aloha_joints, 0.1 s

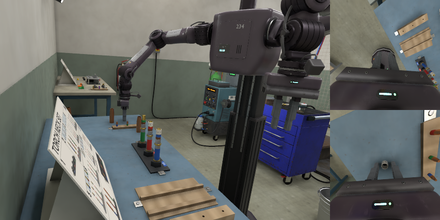R joints 75 75 -124 74 -43 8 121, 355 -554 21, -1 0 -100, 46 89 0, 36. L joints 120 70 -123 101 -84 9 -23, 450 399 286, 0 0 -100, 63 -78 0, 20. Torso joints 826. Base. Camera 1002 612 434, -62 -74 -25, -78 62 8
[2.096, 1.224, -2.143, 1.755, -1.462, 0.156, -0.404, 0.18, 1.311, 1.305, -2.157, 1.297, -0.747, 0.141, 2.120, 0.32, 0.826, 0.000, 0.000, 0.000]

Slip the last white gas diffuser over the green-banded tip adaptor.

[2.097, 1.225, -2.143, 1.756, -1.462, 0.155, -0.404, 0.18, 1.292, 1.301, -2.157, 1.293, -0.719, 0.136, 2.126, 0.00, 0.826, 0.000, 0.000, 0.000]
